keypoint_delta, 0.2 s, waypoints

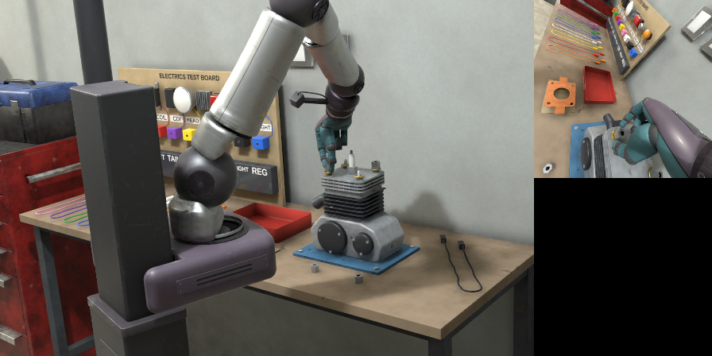R 109 431 1675, -1 100 -1, -21 1 98, 15, tips 15 26 124, 16 68 125, 7 43 73, -10 40 64, -22 39 58. Base. Camera 1451, -2 26 97, 100 7 0

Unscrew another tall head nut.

R500500498486500507517499497t500500500i500500500m499500501r500500502l500500501 B500500500
